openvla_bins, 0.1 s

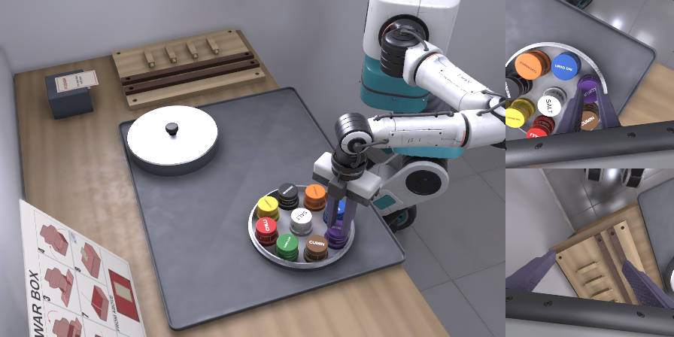R -20 -547 1618, 1 72 69, -25 67 -70, 128. L 187 122 1195, 0 72 69, 79 42 -45, 24. Base. Camera 983, -1 -72 -69

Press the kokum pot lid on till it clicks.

128 128 128 128 128 128 255 128 126 126 128 128 128 48 128 128 128
